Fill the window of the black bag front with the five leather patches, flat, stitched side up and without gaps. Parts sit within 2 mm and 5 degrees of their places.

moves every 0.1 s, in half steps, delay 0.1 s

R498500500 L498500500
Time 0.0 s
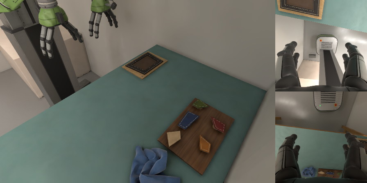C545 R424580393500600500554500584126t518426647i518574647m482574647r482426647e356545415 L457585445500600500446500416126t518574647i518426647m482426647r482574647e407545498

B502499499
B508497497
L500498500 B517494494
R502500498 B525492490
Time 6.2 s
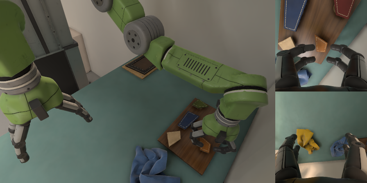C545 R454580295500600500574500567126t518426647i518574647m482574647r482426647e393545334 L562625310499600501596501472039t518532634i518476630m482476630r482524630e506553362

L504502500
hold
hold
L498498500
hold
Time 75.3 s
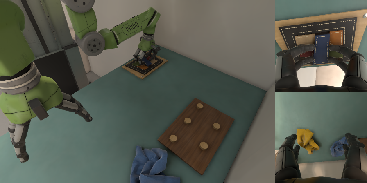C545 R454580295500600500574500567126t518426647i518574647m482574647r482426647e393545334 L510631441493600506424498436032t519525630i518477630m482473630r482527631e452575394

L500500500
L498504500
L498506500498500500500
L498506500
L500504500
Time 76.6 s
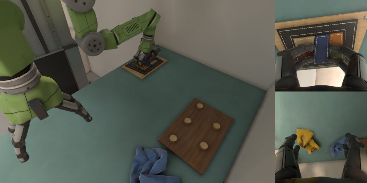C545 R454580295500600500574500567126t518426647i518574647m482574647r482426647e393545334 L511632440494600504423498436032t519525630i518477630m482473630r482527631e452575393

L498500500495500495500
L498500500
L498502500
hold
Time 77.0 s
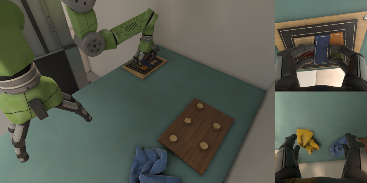C545 R454580295500600500574500567126t518426647i518574647m482574647r482426647e393545334 L511633441496600502423498436032t519525630i518477630m482473630r482527631e452575393

hold
Lt500498499i500504499m500506498r500493498
Lt500499500i500501500m500502500r500498500
L498498500t500501500i500499500m500499500r500501500
Lt500502500m500498500
Lt500503500i500497500m500497500r500503500
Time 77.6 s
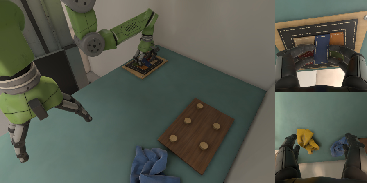C545 R454580295500600500574500567126t518426647i518574647m482574647r482426647e393545334 L511633440496600502423498436033t519526630i518477630m482473630r482527631e452575393

Li500495500m500498500r500502500
Lr500501500
hold
hold
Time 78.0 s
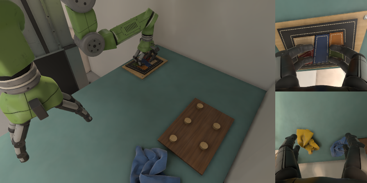C545 R454580295500600500574500567126t518426647i518574647m482574647r482426647e393545334 L511633441496600502423498436040t519529630i518472630m482471630r482529631e452575393

hold
L500478500t500504502i500494503m500496502r500505502
L500454500t500508507i500489510m500490509r500510509
L502424500498500498500t500514515i500485516m500486516r500514515
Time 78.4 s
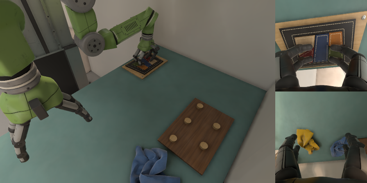C545 R454580295500600500574500567126t518426647i518574647m482574647r482426647e393545334 L511628441497600502423499436049t519532633i518467634m482467633r482533634e452575393

L502406500t500517514i500483513m500483513r500517513
L506402499498498496500t500518508i500483507m500483507r500517507
L508416497498498496500t500518503i500483502m500483502r500517502
L506450497498500496500t500518500i500482500m500482500r500518500e507478505
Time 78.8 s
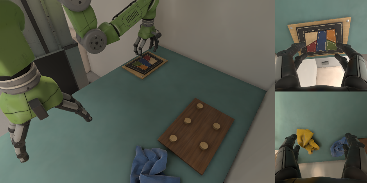C545 R454580295500600500574500567126t518426647i518574647m482574647r482426647e393545333 L512610440499600501424500435092t519554647i518446647m482446646r482554647e455572395

Lt500516500i500481500m500481500r500519500
Lt500512500i500486500m500486500r500514500
Li500492500m500492500r500508500
Lt500505500
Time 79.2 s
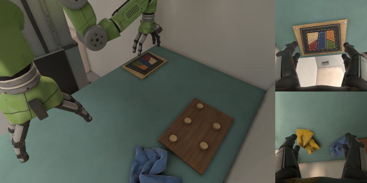C545 R454580295500600500574500567126t518426647i518574647m482574647r482426647e393545334 L512608440500600500424500436126t519571647i518426646m482426646r482574646e455570395

hold
hold
hold
hold
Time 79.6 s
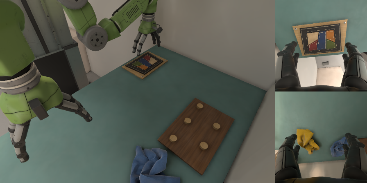C545 R454580295500600500574500567126t518426647i518574647m482574647r482426647e393545334 L512608440500600500424500436126t519574647i518426647m482426647r482574647e455570395

hold
hold
hold
hold
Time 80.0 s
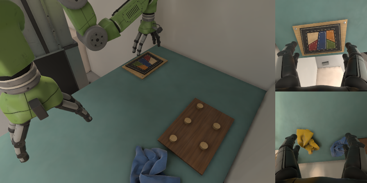C545 R454580295500600500574500567126t518426647i518574647m482574647r482426647e393545334 L512608440500600500424500436126t519574647i518426647m482426647r482574647e455570395

hold
hold
hold
hold
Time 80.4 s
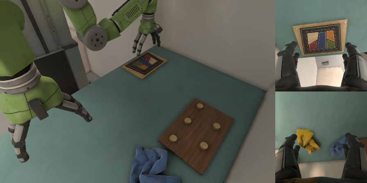C545 R454580295500600500574500567126t518426647i518574647m482574647r482426647e393545334 L512608440500600500424500436126t519574647i518426647m482426647r482574647e455570395

done
